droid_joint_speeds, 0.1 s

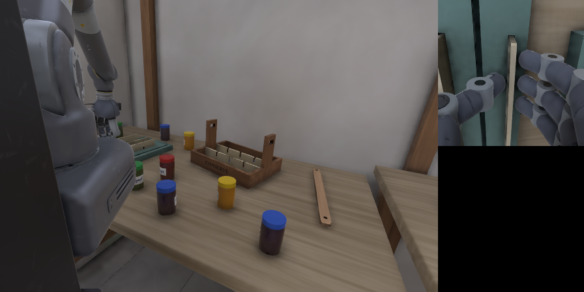R joints -20 48 -7 85 -1 51 -60, 681 178 62, 5 7 -100, 59 80 8, 13, tips 0 -19 176, 30 17 178, 0 18 179, -30 17 178. Torso joints 761. Base. Camera -227 -222 364, 94 -8 -33, -7 -100 5

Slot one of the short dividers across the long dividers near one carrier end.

[-0.01, -0.01, 0.00, 0.02, 0.00, -0.01, 0.01, 0.94, 0.000, 0.024, 0.010, 0.000, -0.051, 0.001, 0.000, -0.053, 0.000, 0.000, -0.041, 0.000, 0.000, 0.000, 0.000, 0.00]
